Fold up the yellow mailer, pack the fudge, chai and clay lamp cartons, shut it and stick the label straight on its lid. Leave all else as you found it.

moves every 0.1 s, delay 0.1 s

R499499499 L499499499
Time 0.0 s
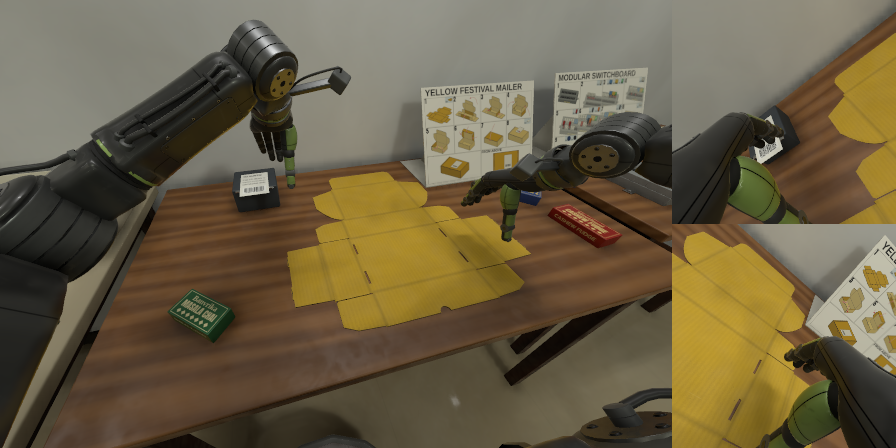C540 R577580353500600500475500597096t515488623i521606624m504606625r487607622l472604602e620520264 L473560367500600500525500403096t515512623i521394624m504394625r487393622l472396602e424540298 E485541

R499497499 L499497499
R499492499e500494500 L499492499e501493500
R499485499e500486500 L500485498e501486500
R499479499e500481500 L499479498e501481500
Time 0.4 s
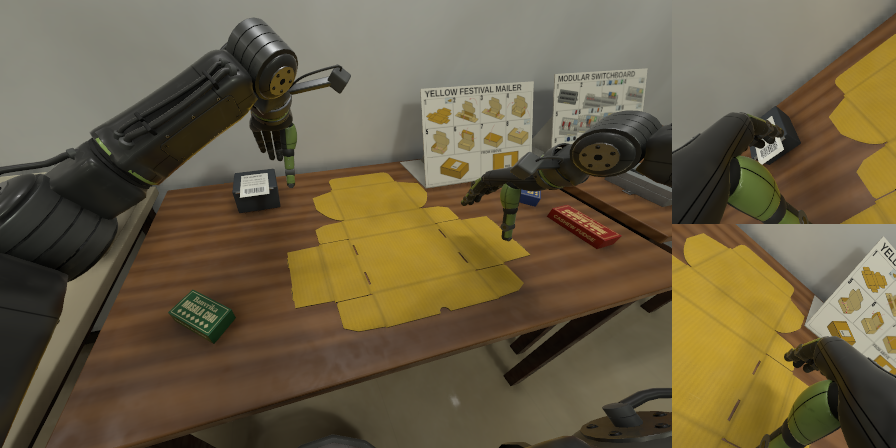C541 R577580353500600500475500597096t515488623i521606624m504606625r487607622l472604602e619520264 L473560367500600500525500403096t515512623i521394624m504394625r487393622l472396602e424540298 E485541

R499475499e501481499 L499476499e502478500
R500474499e501480499 L499474499e503477500
R500476499e500479499 L500476499e502478500
R500479498e500481500 L500479499e501480500
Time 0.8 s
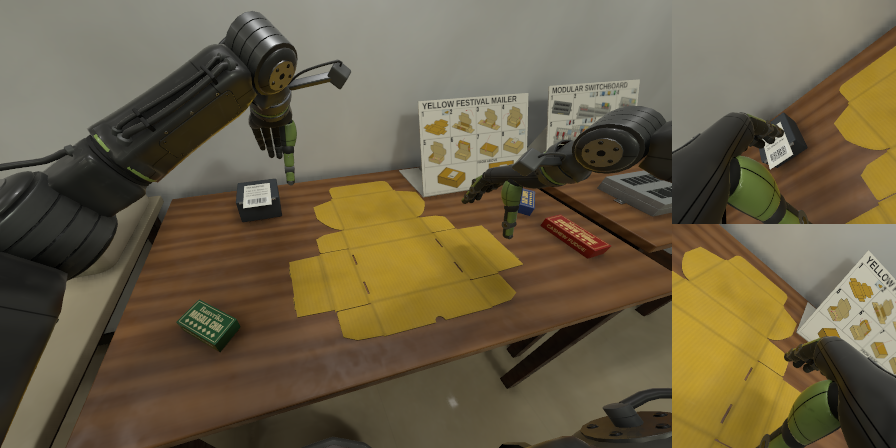C540 R577578353500600500475500597096t515488623i521606624m504606625r487607622l472604602e619519263 L473558367500600500525500403096t515512623i521394624m504394625r487393622l472396602e425539298 E485541

R499479499e501481500 L499480498e501480500
R499479499e501481500 L499479498e501480500
R499480499e500481500 L499480499e501481500
R499480498e500482500 L499480499e501481500
